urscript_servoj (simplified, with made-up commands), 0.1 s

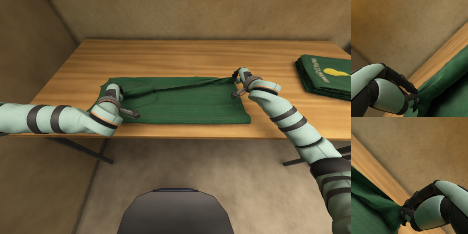R joints 41 51 -19 104 26 -58 64, 675 -288 40, 56 0 -83, 83 0 56, 0, tips 18 43 100, 19 50 106, 7 43 103. L joints 80 72 -79 136 43 -115 144, 550 225 65, 55 15 -82, -80 -21 -57, 0, tips 15 -39 102, 18 -51 107, 3 -39 102. Torso joints 136. Base. Head 0 42. Camera 216 0 427, 53 0 -85, 0 -100 0
right: servoj([0.7154, 0.8928, -0.3312, 1.8187, 0.4563, -1.0127, 1.1093])
right: rq_move(255)
right: set_thumb([0.018, 0.043, 0.100])
right: set_index([0.019, 0.050, 0.106])
right: set_middle([0.007, 0.043, 0.103])
left: servoj([1.3983, 1.2530, -1.3865, 2.3711, 0.7490, -2.0140, 2.5109])
left: rq_move(255)
left: set_thumb([0.015, -0.039, 0.102])
left: set_index([0.018, -0.051, 0.107])
left: set_middle([0.003, -0.039, 0.102])
set_torso([0.136])
set_base([0.000, 0.000, 0.0000])
set_head([0.0010, 0.7330])

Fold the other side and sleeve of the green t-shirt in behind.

right: servoj([0.6863, 0.8795, -0.3233, 1.8271, 0.3987, -0.9800, 1.1173])
right: set_thumb([0.019, 0.069, 0.081])
right: set_index([0.016, 0.020, 0.090])
right: set_middle([0.004, 0.034, 0.097])
left: servoj([1.3531, 1.2092, -1.4199, 2.3735, 0.7307, -2.1216, 2.6054])
left: set_thumb([0.019, -0.071, 0.080])
left: set_index([0.016, -0.019, 0.089])
left: set_middle([0.004, -0.033, 0.098])
set_head([-0.0003, 0.7314])
